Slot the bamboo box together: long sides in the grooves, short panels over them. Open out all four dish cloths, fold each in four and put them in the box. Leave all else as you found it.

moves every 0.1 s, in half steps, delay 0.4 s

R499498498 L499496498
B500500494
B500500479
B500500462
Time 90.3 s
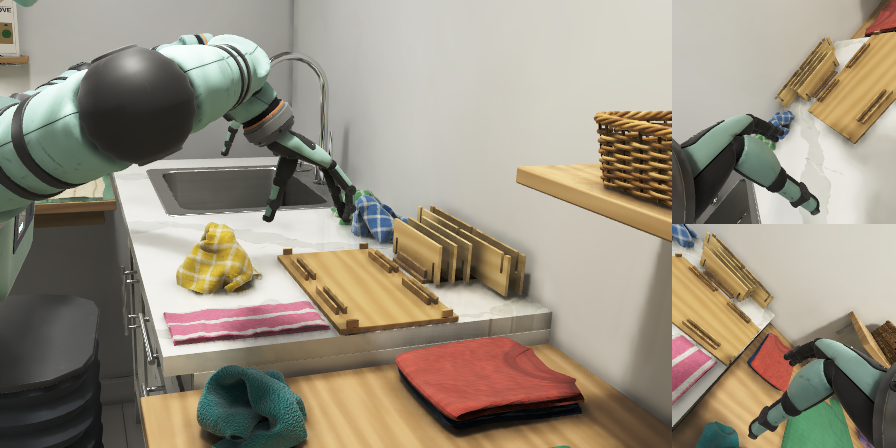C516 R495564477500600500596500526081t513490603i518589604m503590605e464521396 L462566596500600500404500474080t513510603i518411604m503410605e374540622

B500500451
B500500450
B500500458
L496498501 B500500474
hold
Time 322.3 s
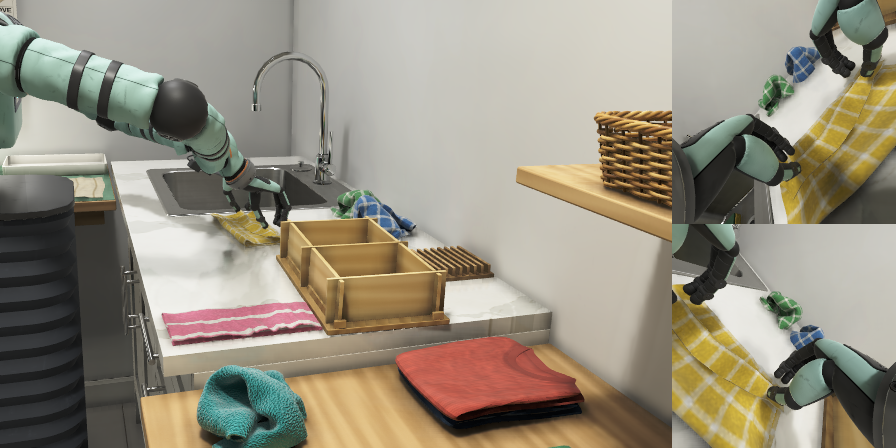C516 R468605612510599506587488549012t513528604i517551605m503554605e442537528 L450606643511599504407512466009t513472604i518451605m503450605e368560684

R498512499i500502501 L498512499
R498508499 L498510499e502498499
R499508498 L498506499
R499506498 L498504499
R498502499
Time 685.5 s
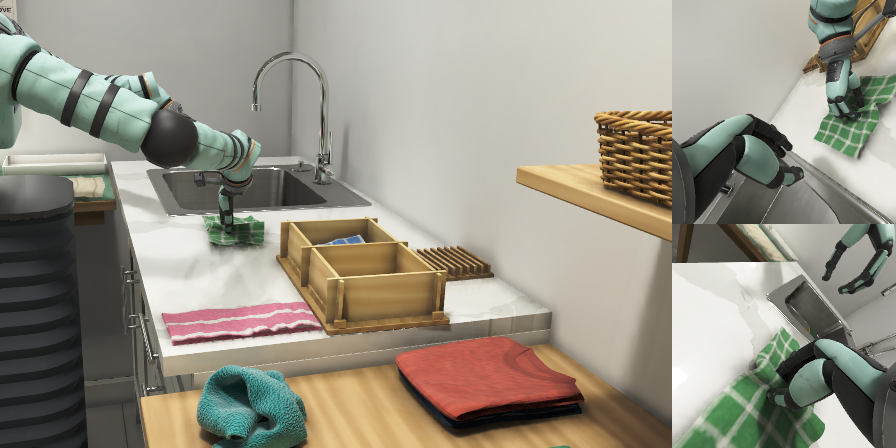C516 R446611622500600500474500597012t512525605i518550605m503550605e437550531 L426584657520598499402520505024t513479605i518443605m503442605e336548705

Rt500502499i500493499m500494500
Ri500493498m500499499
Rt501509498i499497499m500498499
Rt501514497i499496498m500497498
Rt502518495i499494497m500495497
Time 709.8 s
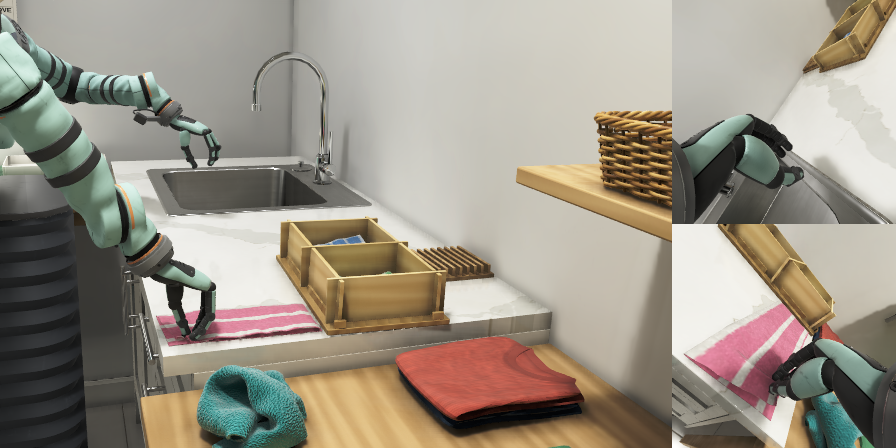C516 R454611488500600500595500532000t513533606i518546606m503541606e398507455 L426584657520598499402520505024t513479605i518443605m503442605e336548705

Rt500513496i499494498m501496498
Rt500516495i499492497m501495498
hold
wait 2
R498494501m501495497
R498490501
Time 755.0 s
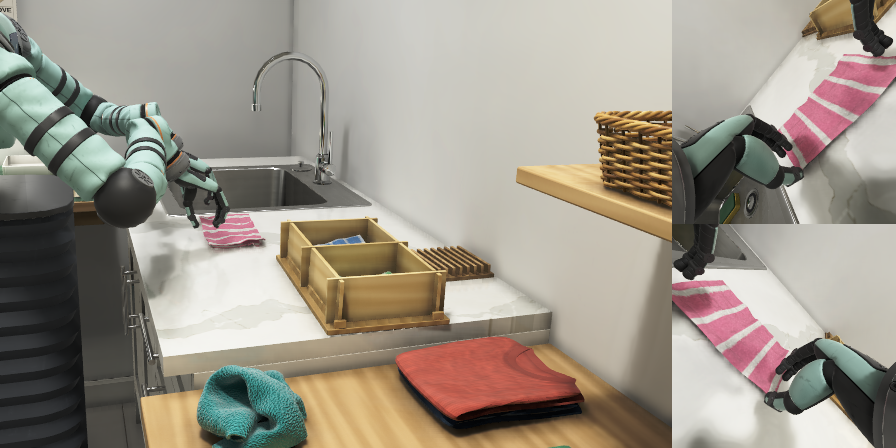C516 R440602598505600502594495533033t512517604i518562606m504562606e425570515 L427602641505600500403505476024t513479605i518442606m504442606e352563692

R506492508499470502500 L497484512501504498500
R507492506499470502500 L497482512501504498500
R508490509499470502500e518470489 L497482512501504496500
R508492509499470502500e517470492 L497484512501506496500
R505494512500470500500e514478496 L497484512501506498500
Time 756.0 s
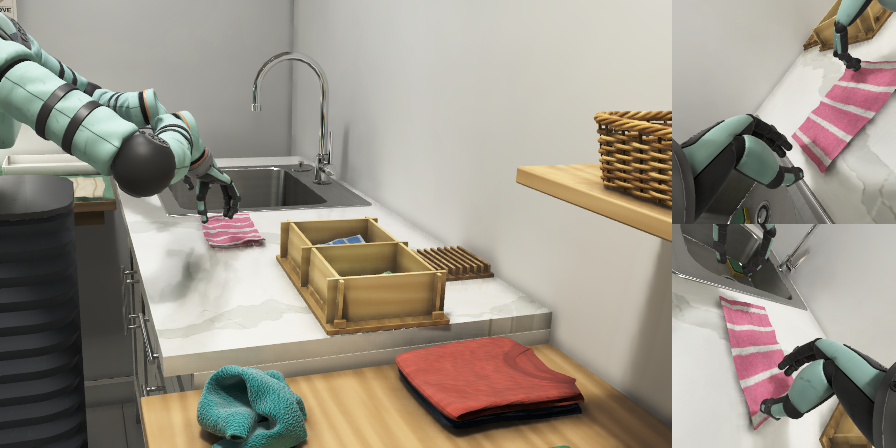C516 R444600604501600501562498578044t512511604i518567606m504568606e434556510 L426594648511599501402511486024t513479605i518442606m504442606e347556699

R499498516500470500500 L497482512499508496500
R499498516500470500500 L497482512501508496500
R501498519500470500500 L497482512501508496500
R501500519500470500500 L497482512501508496500
R501500517500470500500 L499484512499506496500
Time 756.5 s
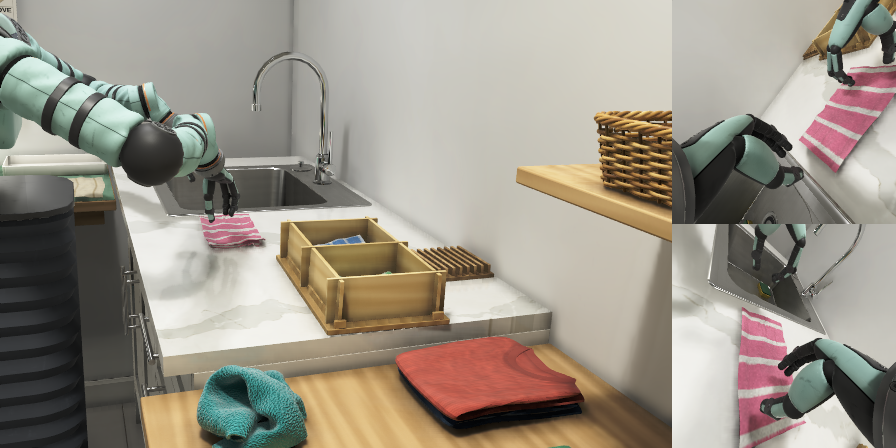C516 R444601609501600501537499593044t512511604i518567606m504568606e436552513 L426590651515599500401515494024t513479605i518442606m504442606e343551702

R499500516500470500500 L499484512499506496500
R499500518500470500500 L497482510501508496500
R499502518500470500500 L498484508501508496500
R500508521500470500500 L498490506
R500516523500470500500 L498494501
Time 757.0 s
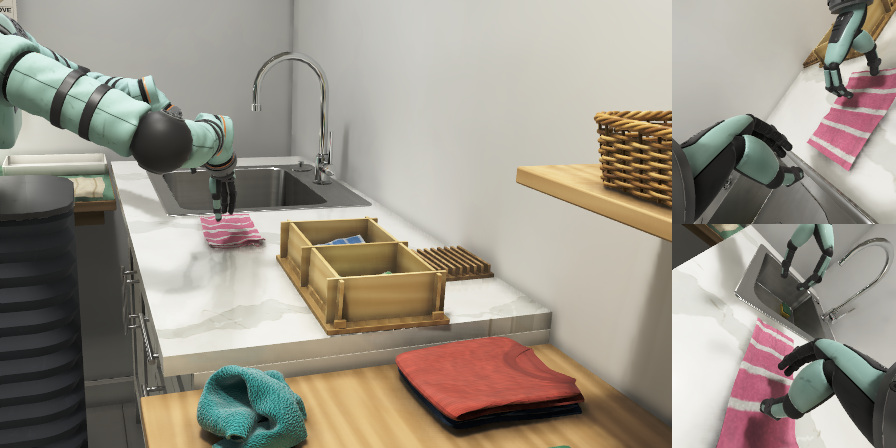C516 R445601614500600501508499600044t512511604i518567606m504568606e438549518 L426586655519598499402519501024t513479605i518442606m504442606e339546705

R500520521500472500500 L498496499
R501522517501478498500
R499522510501488498500
R498522501500494500500
R499518498500498500500
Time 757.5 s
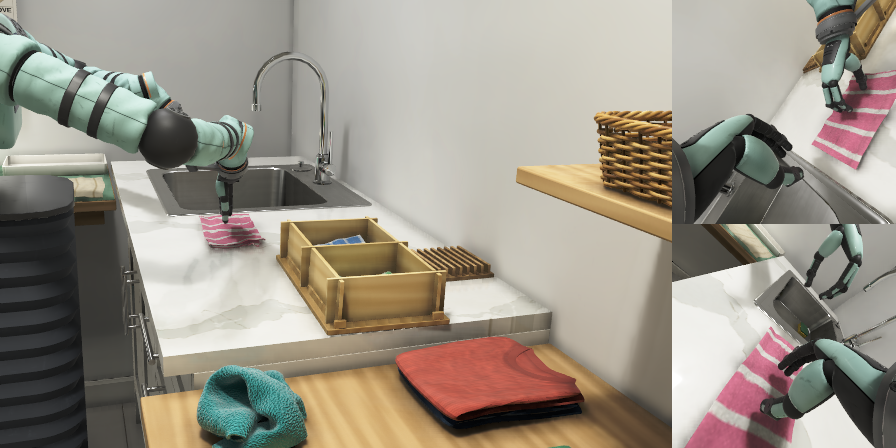C516 R445605621499600501480499598044t512511604i518567606m504568606e438550528 L426584657520598499402520504024t513479605i518442606m504442606e337544706

R499512498
R499508498
R499504498
R499504498
hold
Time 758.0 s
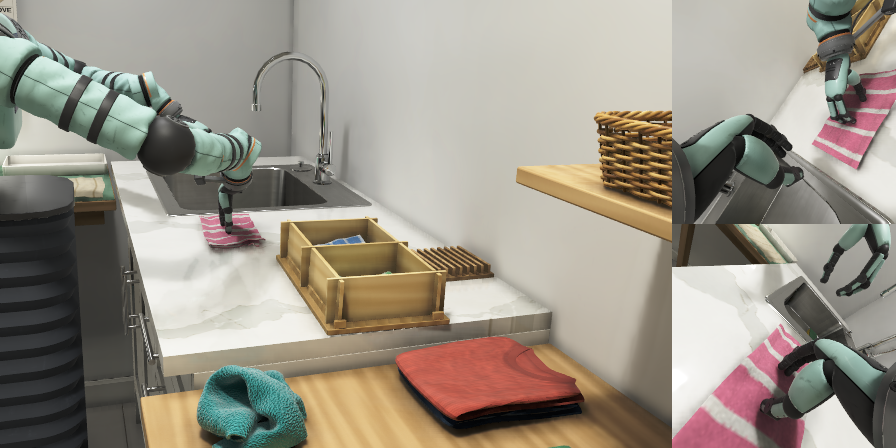C516 R445611622499600501474499597044t512511604i518567606m504568606e436554531 L426584657520598499402520504024t513479605i518442606m504442606e337544706

hold
Rt501501500m499501500
hold
L501498496
Ri500501499
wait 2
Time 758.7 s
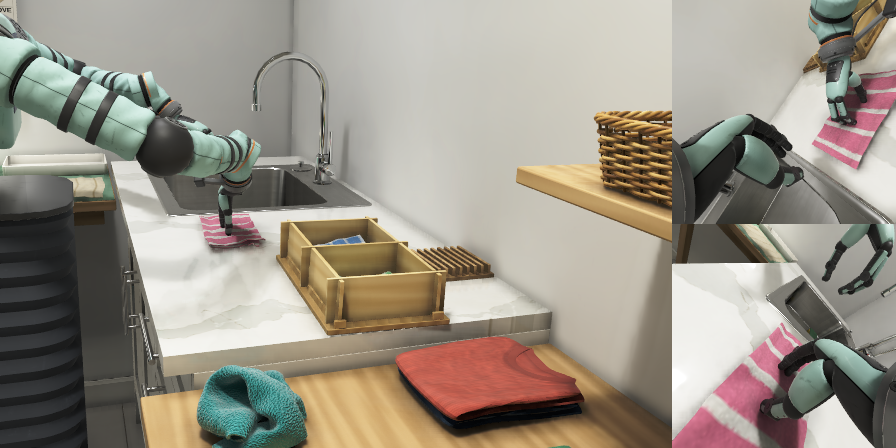C516 R445612622500600501474499597044t512510604i518567606m503567605e436554531 L426584657520598499402520504024t513479605i518442606m504442606e337544706

Rt500506500i500495500m500495500
hold
Rt500505500
Rt500505500i500496500m500496500
Ri500496500m500496500
Rm500496500
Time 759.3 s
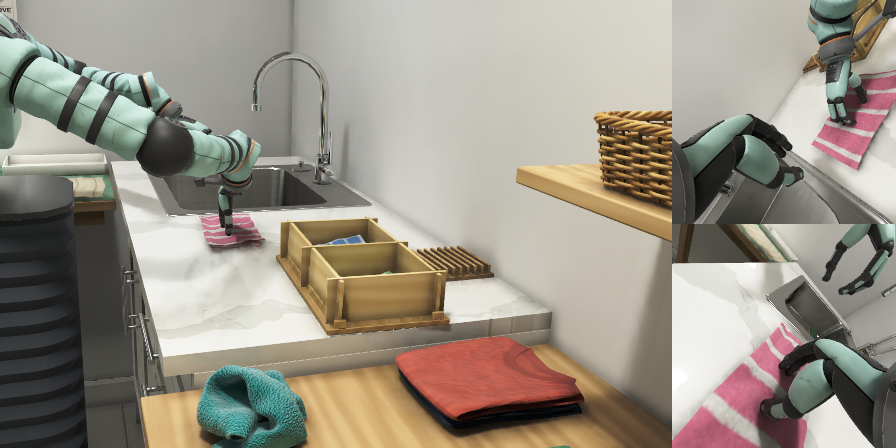C516 R446612622500600501474499597042t512512604i518565605m503566605e436554532 L426584657520598499402520504024t513479605i518442606m504442606e337544706

Rt501505500i500497500m500496500
Ri500497500m500496500
Rt501505500m500496500
Rt500505500i500497500m500496500
Rt500505500i500497501m500496501
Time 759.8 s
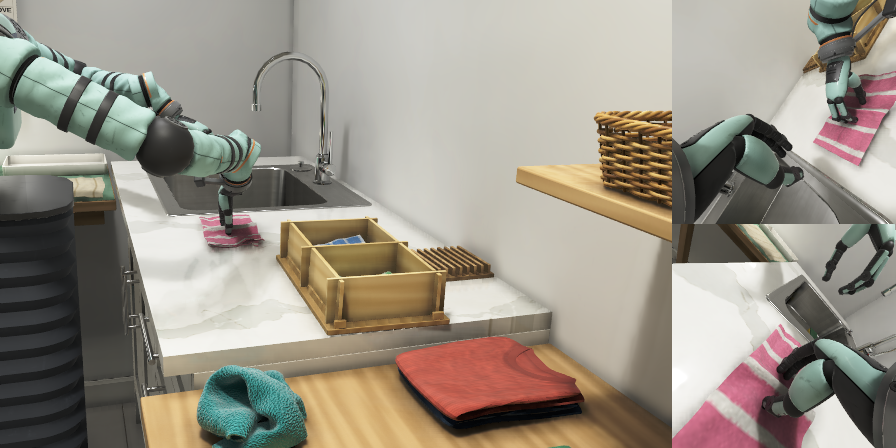C516 R446612622500600500474500597033t512514604i518560605m503559605e436554532 L426584657520598499402520504024t513479605i518442606m504442606e337544706

Rt500506500i500497501m500496501
Ri500496500m500495500
Rt501506500i500494500m500494500
Rt501506500i500494500m500495500
Ri500495500m500495500
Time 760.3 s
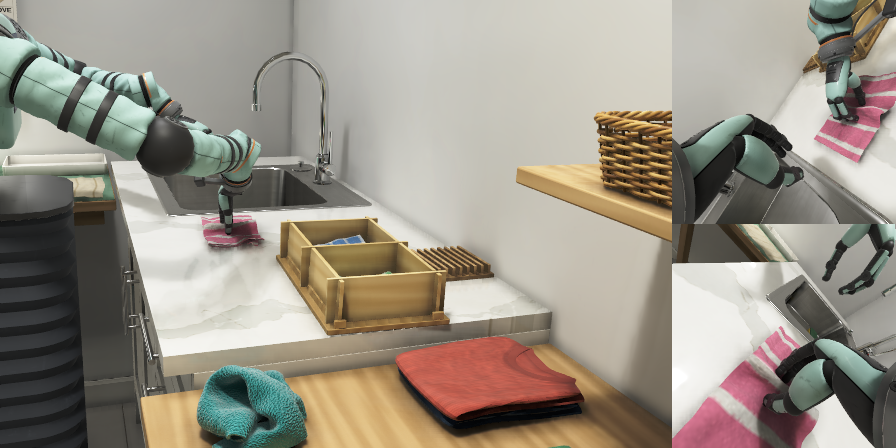C516 R446612622500600500474500597024t512518605i518555605m503554605e436554532 L426584657520598499402520504024t513479605i518442606m504442606e337544706

Rt500506500i500494500m500495500
Rt500506500i500494500m500495500
Rt500506500i500494500m500495500
Rt500507500i500494499m500494500
Rt500504499i500497499m500499499
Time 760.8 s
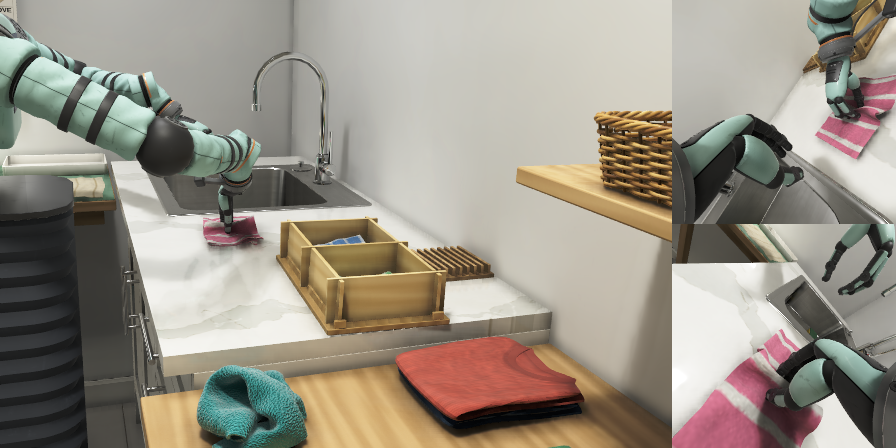C516 R446612622500600501474499597010t513525605i517548605m503546605e436554532 L426584657520598499402520504024t513479605i518442606m504442606e337544706

Rt501510497i500494498m501496498
Rt501515496i499491497m501495498
Rt502516495i499490496m501494498
hold
hold
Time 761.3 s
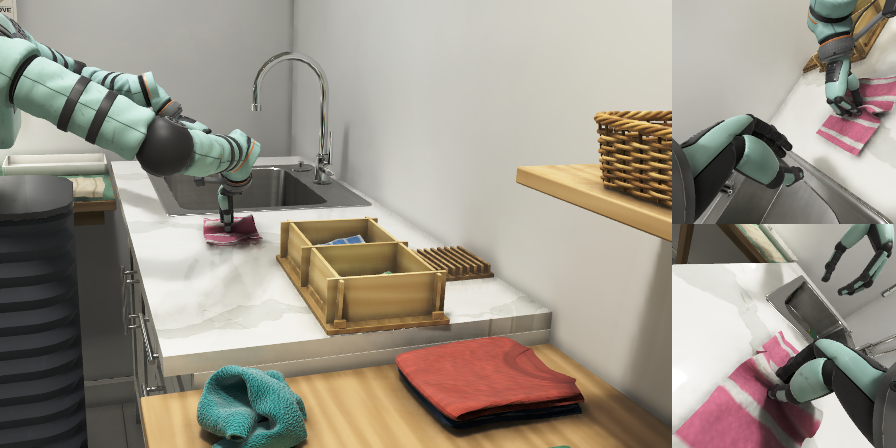C516 R445611623500600501474499597002t512528606i518542605m503542606e436554532 L426584657520598499402520504024t513479605i518442606m504442606e337544706

hold
R499500496t501519494i497490496m500494497
R497496495
R499488498
R499480498
R499474498i501490496
R499472498
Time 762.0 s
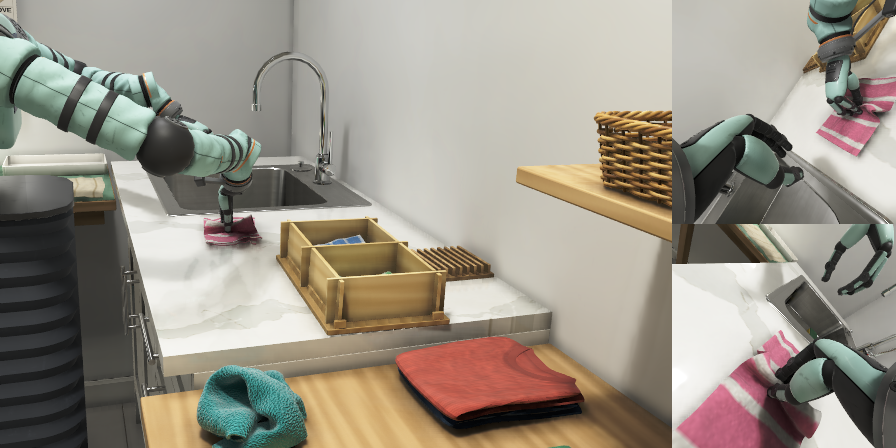C516 R446611622500600500474499597000t512528606i516541605m505541606e436553531 L426584657520598499402520504024t513479605i518442606m504442606e337544706

R499468498
R499462498
R499460498
R499458496
R500456494
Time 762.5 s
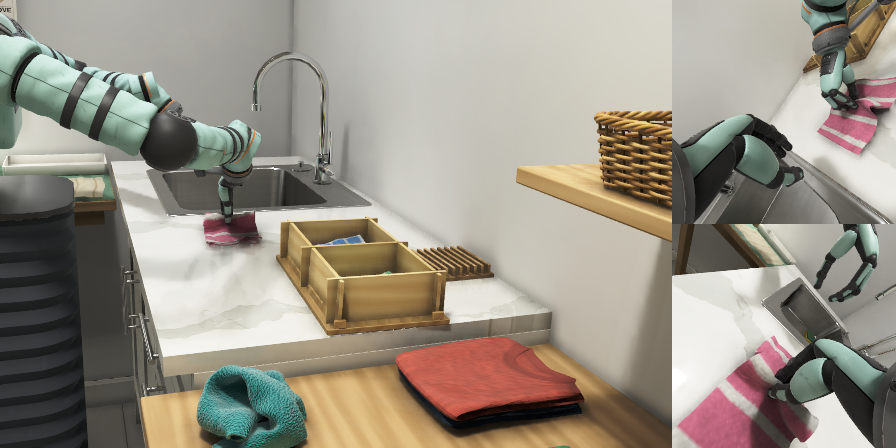C516 R446605622500600501474499597000t512528606i517540605m505541606e437550530 L426584657520598499402520504024t513479605i518442606m504442606e337544706

R500454494498502499500
R502450492498506499500
R503446490500508500500
R504444487500508500500
R502442486500510500500
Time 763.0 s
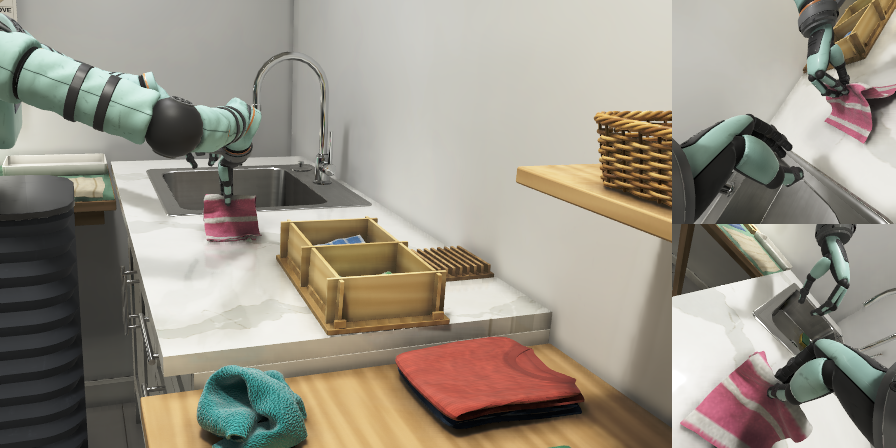C516 R446594622500600500475500597000t512528606i518540605m505541606e440544528 L426584657520598499402520504024t513479605i518442606m504442606e337544706

R502440486500510500500
R504444487499510502500
R503454490502508501500
R500466492500504500500
R499480496500502500500
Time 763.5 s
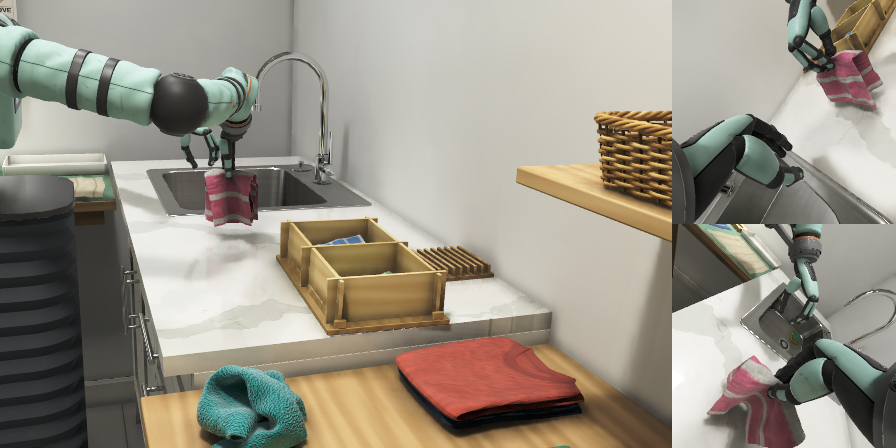C516 R447579619500600500483500599000t512528606i518540605m505541606e443534524 L426584657520598499402520504024t513479605i518442606m504442606e337544706

hold
R499498498
hold
hold
hold
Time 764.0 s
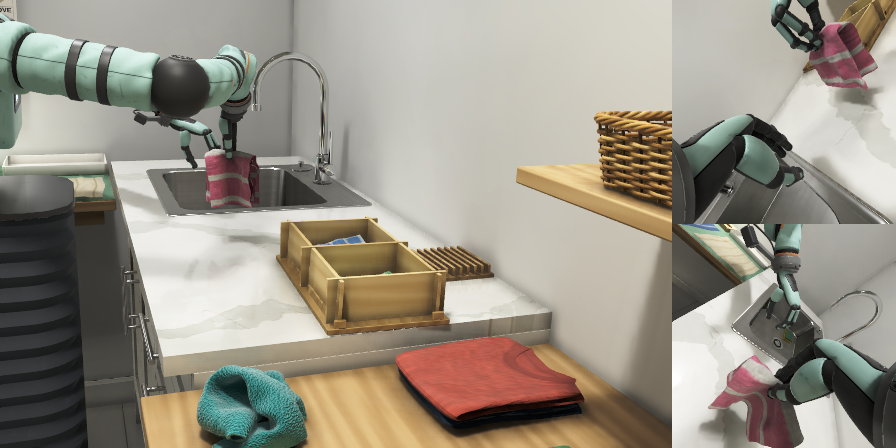C516 R448571618500600500488500599000t512528606i518540605m505541606e444529522 L426584657520598499402520504024t513479605i518442606m504442606e337544706

hold
R497496495
hold
hold
hold
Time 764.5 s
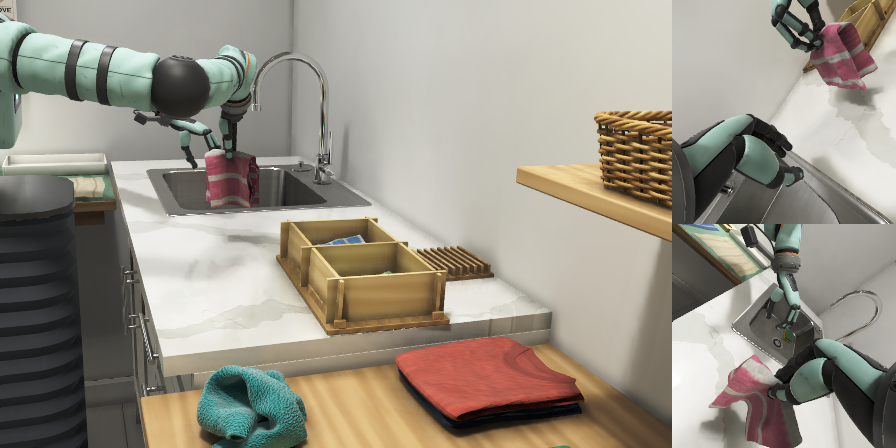C516 R448571618500600500488500599000t512528606i518540605m505541606e444530522 L426584657520598499402520504024t513479605i518442606m504442606e337544706

hold
hold
hold
hold
hold
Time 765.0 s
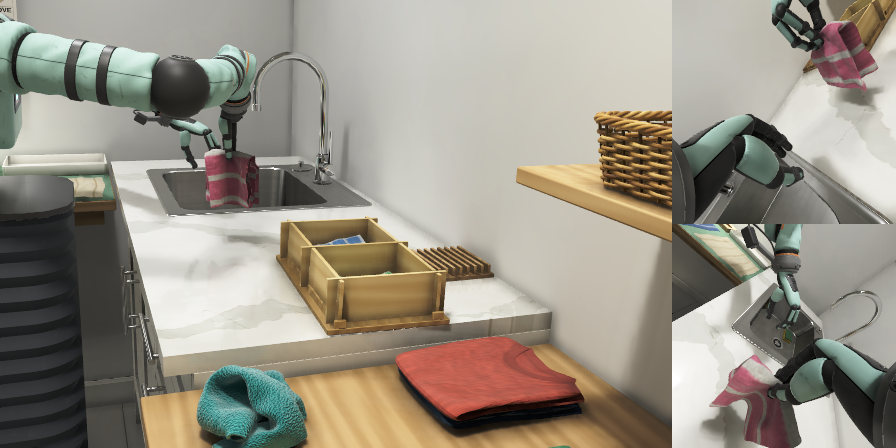C516 R448571617500600500488500599000t512528606i518540605m505541606e444529522 L426584657520598499402520504024t513479605i518442606m504442606e337544706

hold
hold
hold
R501498490500504500500
R503498482500510500500
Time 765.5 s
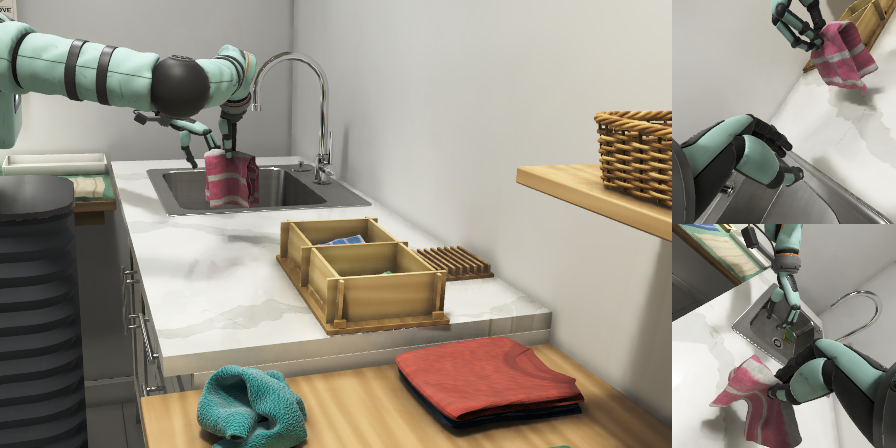C516 R448571617500600500488500599000t512528606i518540605m505541606e444529522 L426584657520598499402520504024t513479605i518442606m504442606e337544706

R504498472500516500500e500488473
R507498462500520500500
R507498461500522500500
R507498461500522500500
R507498461500520500500
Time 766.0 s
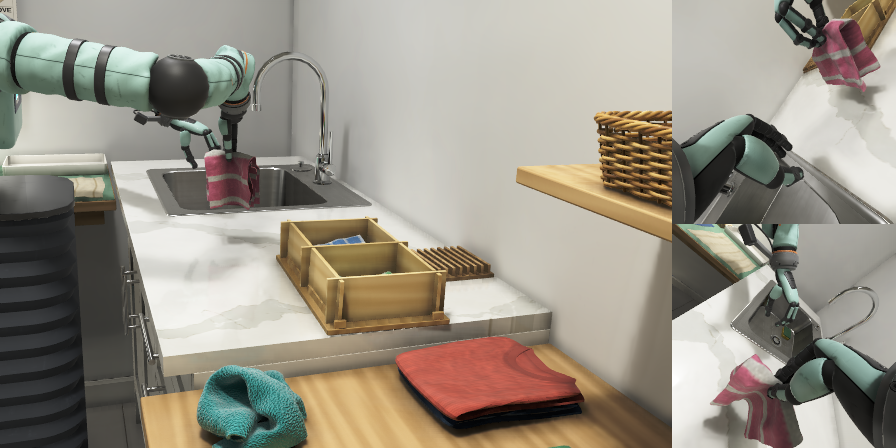C516 R448572614500600500495500600000t512528606i518540605m505541606e443528518 L426584657520598499402520504024t513479605i518442606m504442606e337544706

R507498462500520500500
R507498462500522500500
R505498462500522500500
R506498460498522499500
R508498459498522499500
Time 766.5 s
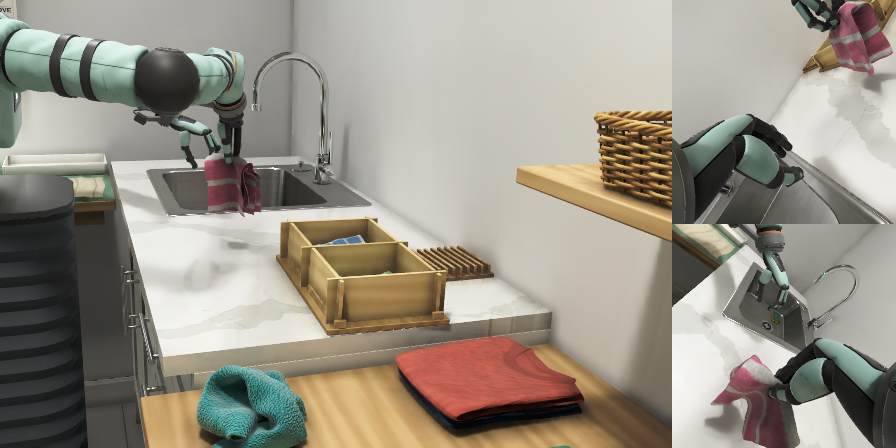C516 R451572603500600500515500599000t512528606i518540605m505541606e442526507 L426584657520598499402520504024t513479605i518442606m504442606e337544706

R511498455500522500500
R514500452500520500500
R515500448500520500500
R518500447500522500500
R516502446499522502500
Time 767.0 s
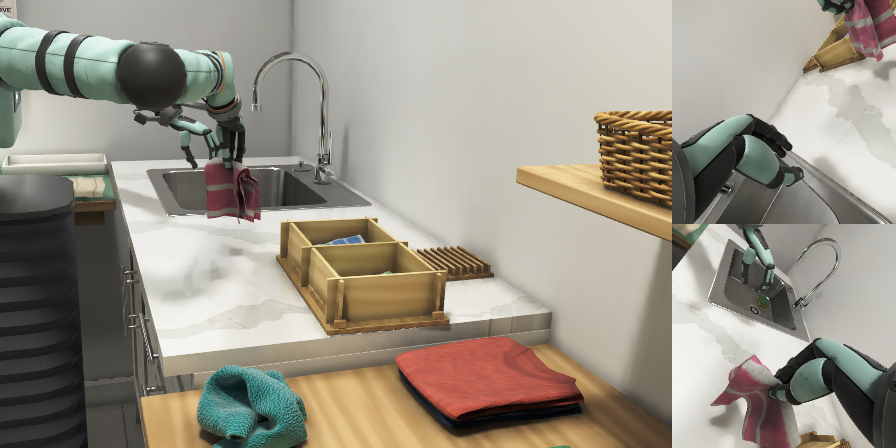C516 R453572592500600500536500593000t512528606i518540605m505541606e439523497 L426584657520598499402520504024t513479605i518442606m504442606e337544706

R515502448500522500500
R516500446498522499500
R516500446498520499500
R518500447500522500500
R517500449500522500500
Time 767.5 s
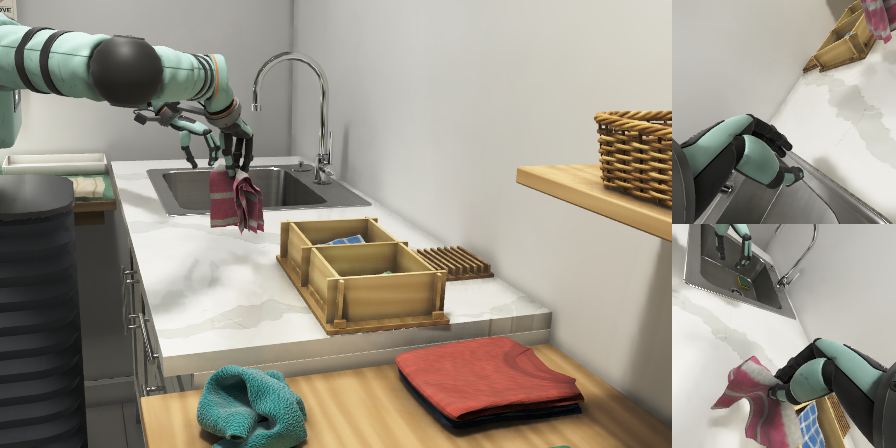C516 R458573578500600501555500584000t512528606i518540605m505541606e434521485 L426584657520598499402520504024t513479605i518442606m504442606e337544706

R515500448500522500500
R516502446498522499500
R518502447498520499500
R518500447500518500500
R518500447500516500500
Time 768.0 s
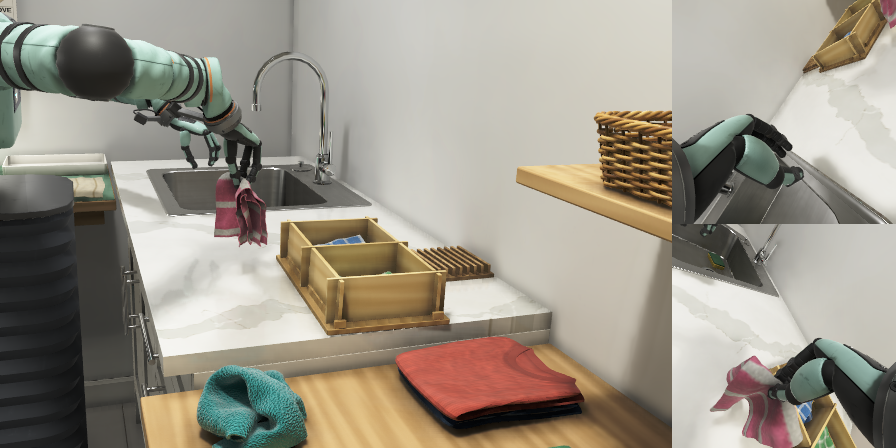C516 R463574563500600501571500571000t511528606i518540605m505541606e427518476 L426584657520598499402520504024t513479605i518442606m504442606e337544706

R519502449500514500500
R521502450498512499500
R521502450498510499500
R519502449500510500500
R520502447500510500500
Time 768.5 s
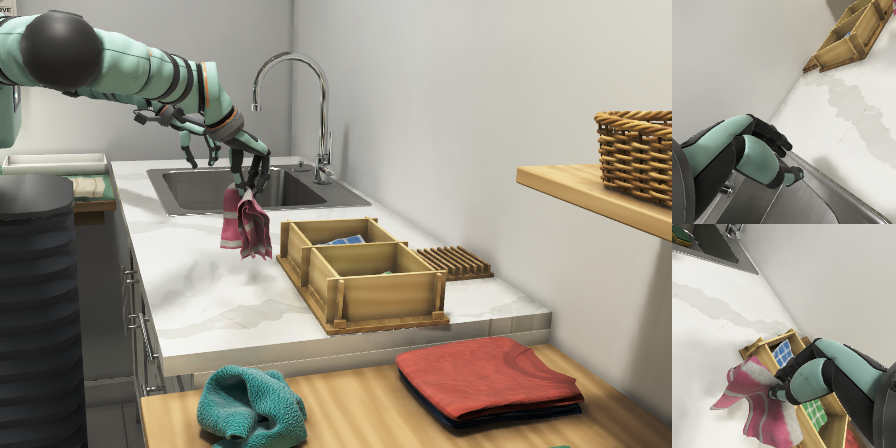C516 R468575548500600500582500558000t511528606i518540605m505541606e420514468 L426584656520598499402520504024t513479605i518442606m504442606e337544706

R521502450501510498500
R521502450501510498500
R519502449498508499500
R521502450498510499500
R521502450500510500500
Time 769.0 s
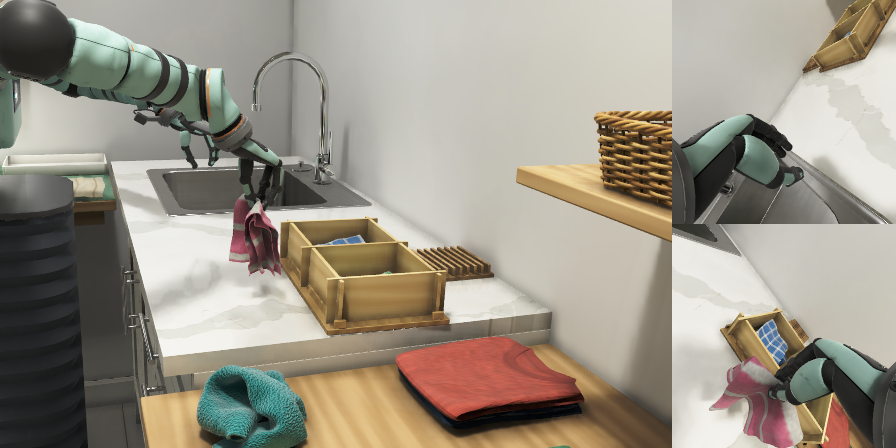C516 R474576534500600500587500550000t511528606i518540605m505541606e414511464 L426584656520598499402520504024t513479605i518442606m504442606e337544706

R519500451500508500500
R514500460500508500500
R510500472500506500500
R505498485
hold
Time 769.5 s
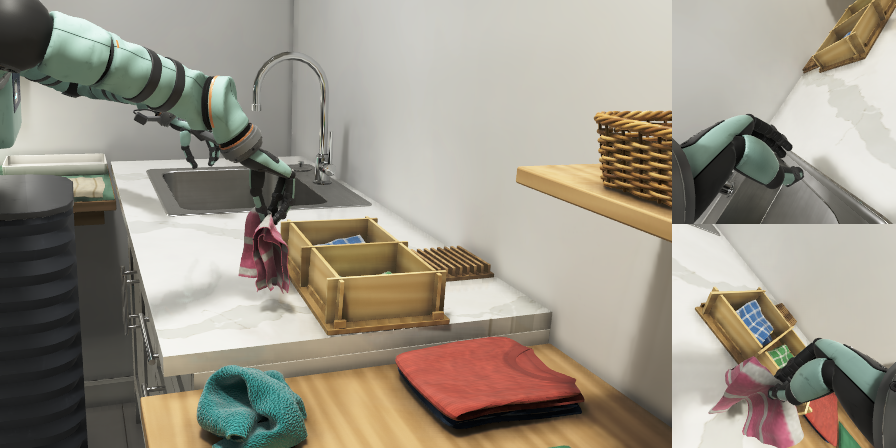C516 R480578520500600500591500542000t511528606i518540605m505541606e409509461 L426584656520598499402520504024t513479605i518442606m504442606e337544706

hold
hold
hold
hold
R497496503
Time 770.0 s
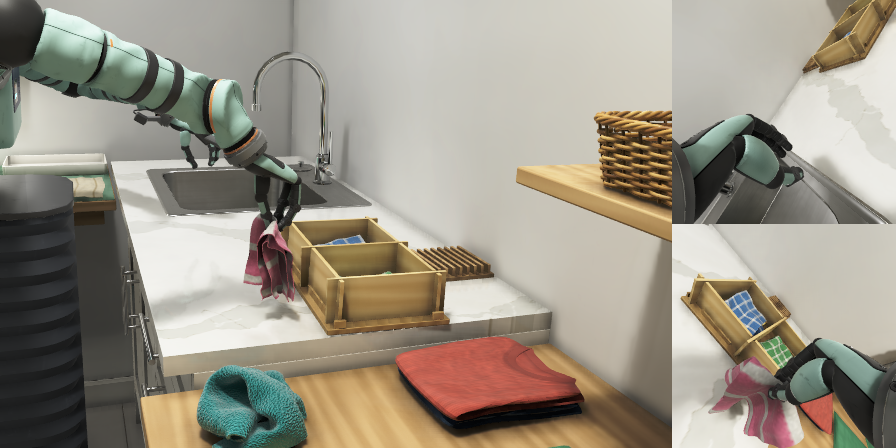C516 R482578516500600500592500540000t511528606i518540605m505541606e409508460 L426584656520598499402520504024t513479605i518442606m504442606e337544706

hold
hold
R498496501
hold
hold
hold
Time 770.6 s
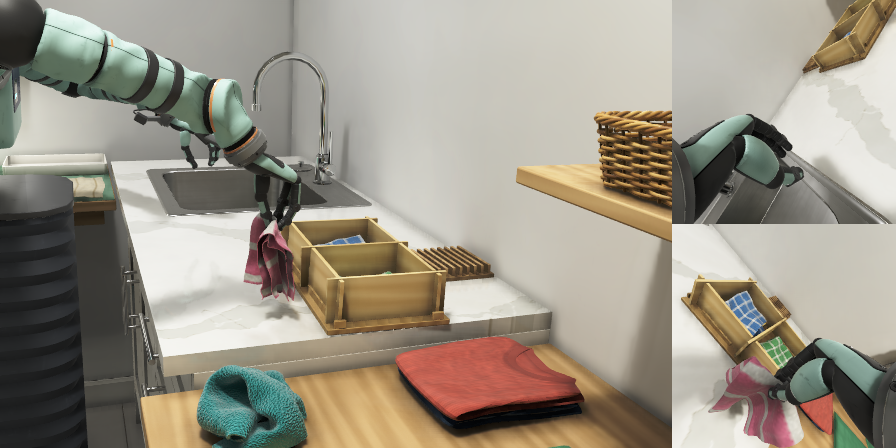C516 R482578516500600500592500540000t511528606i518540605m505541606e409508461 L426584656520598499402520504024t513479605i518442606m504442606e337544706

hold
R504498501498502499500
R511500505496504499500
R520504510497504497500
R526506512495506496500
R528506510494506498500
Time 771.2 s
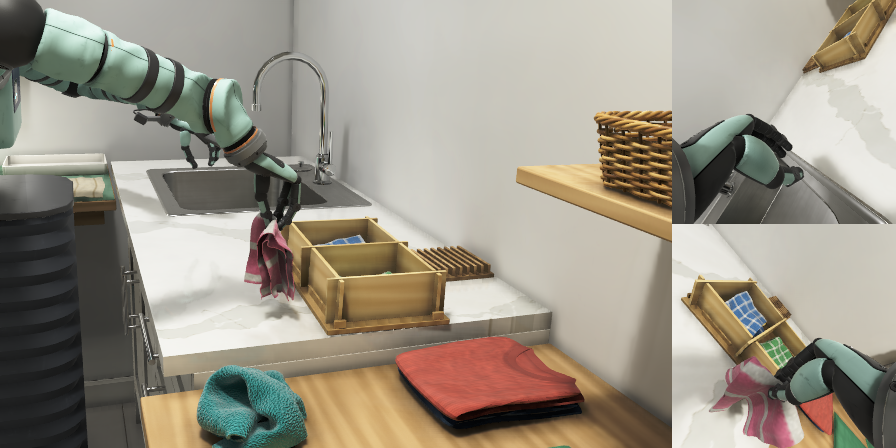C516 R482578517500600500592500539000t511528606i518540605m505541606e409509461 L426584656520598499402520504024t513479605i518442606m504442606e337544706

R528506510496504499500
R530506511498502501500
R530508511
R530508511498500501500e528514525
R532508512498500501500
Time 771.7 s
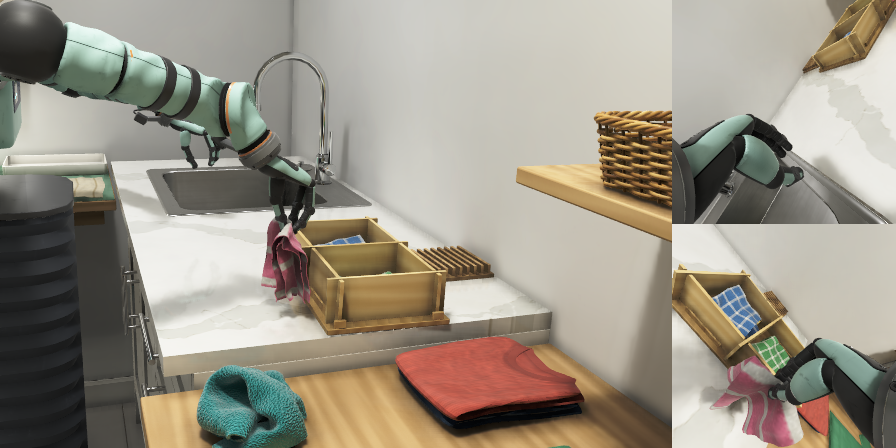C516 R489580519501600496594501535000t511528606i518540605m505541606e416514465 L426584656520598499402520504024t513479605i518442606m504442606e337544706

R531508513499500504500
R530508513499500504500
R530508511497500503500
R530508511496502505500
R532508512498502506500
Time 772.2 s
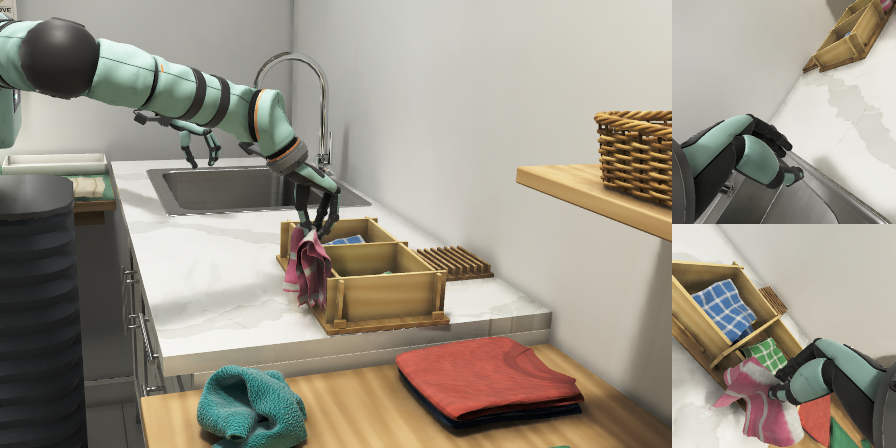C516 R498584522498600494594504535000t511528606i518540605m505541606e423519471 L426584656520598499402520504024t513479605i518442606m504442606e337544706

R532508512499500504500
R532510512497500503500
R530508511497500503500
R524506509499500504500
R517502507
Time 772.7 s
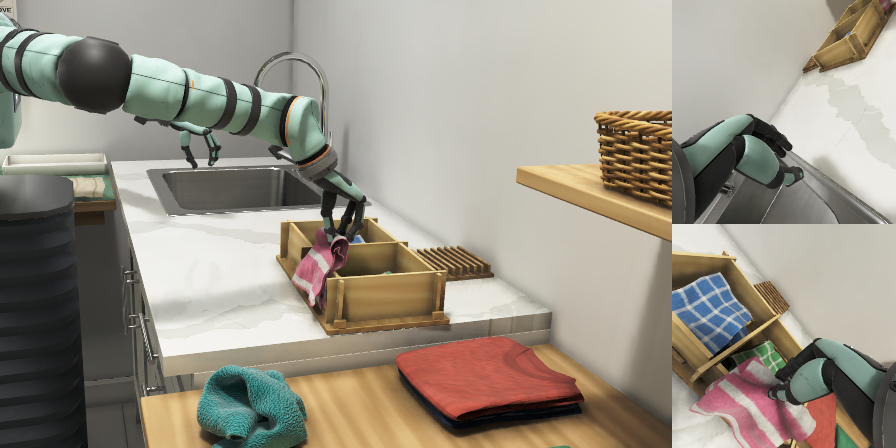C516 R508587525492599492594510534000t511528606i518540605m505541606e430524480 L426584656520598499402520504024t513479605i518442606m504442606e337544706

R508498502498500501500
R500498500498500499500
hold
R496496499
hold
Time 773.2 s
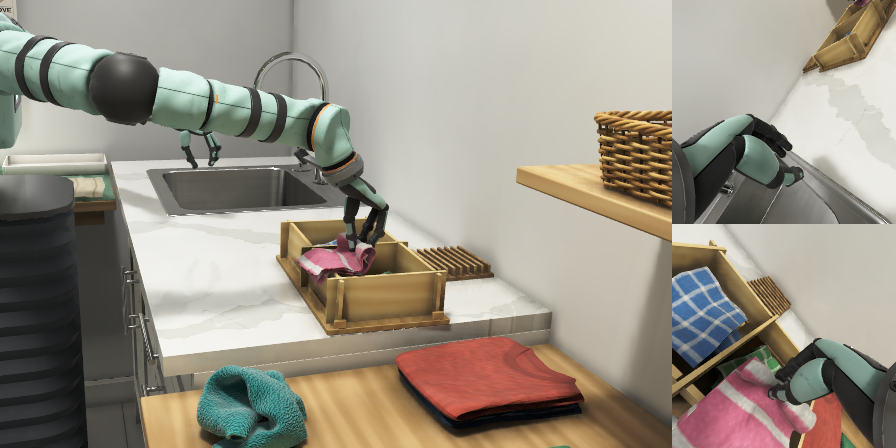C516 R515589527489599491593514534000t511528606i518540605m505541606e435527488 L426584657520598499402520504024t513479605i518442606m504442606e337544706

hold
hold
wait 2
R504500501
R509504505
R515506506
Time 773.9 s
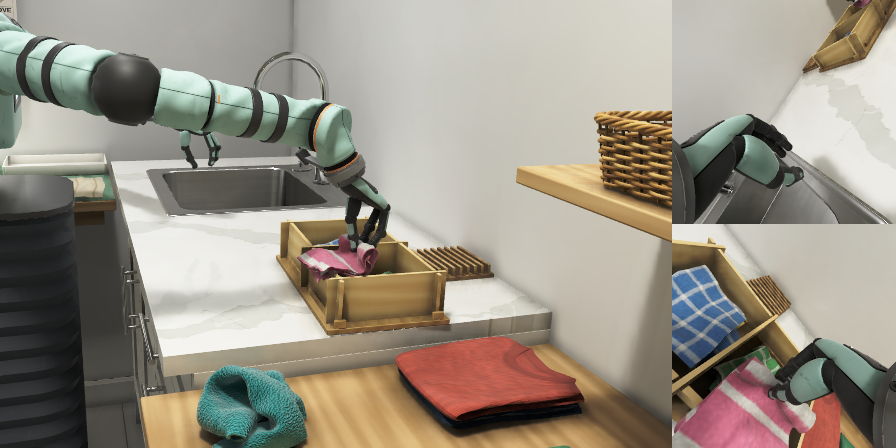C516 R515589527489599490593514534000t511528606i518540605m505541606e435527488 L426584656520598499402520504024t513479605i518442606m504442606e337544706

R521510508
R522512509
R522510509
R521510508
R517512507501500498500
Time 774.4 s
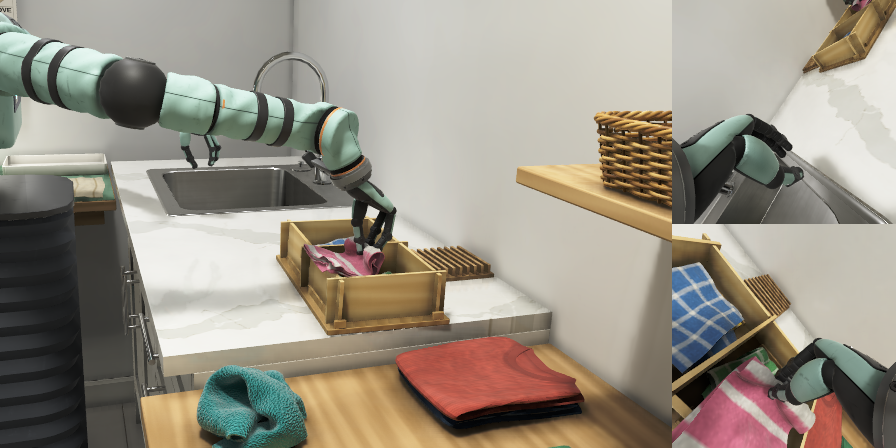C516 R519592528489599490593514534000t511528606i518540605m505541606e437530493 L426584656520598499402520504024t513479605i518442606m504442606e337544706

R509516505501500496500
R504520501502500492500
R499522498503500490500
R497520497503500490500
R496514499502500492500
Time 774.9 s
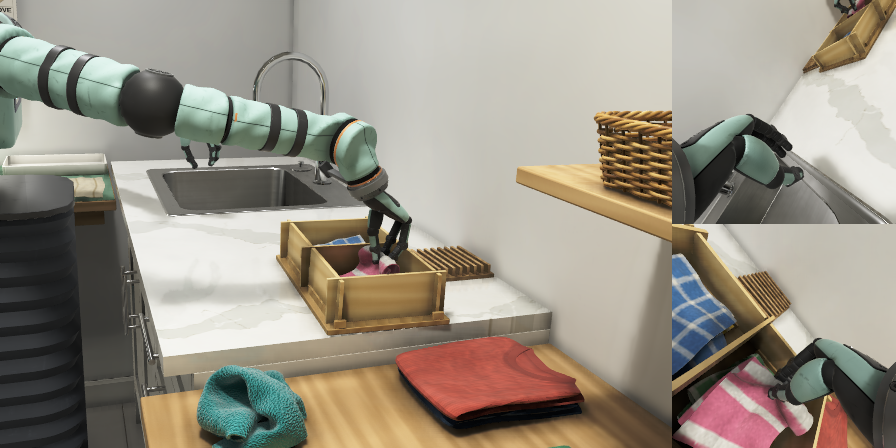C516 R524596530489599491593513534000t511528606i518540605m505541606e439534502 L426584657520598499402520504024t513479605i518442606m504442606e337544706

R494508500
R496502501501500498500
R498498501
hold
hold
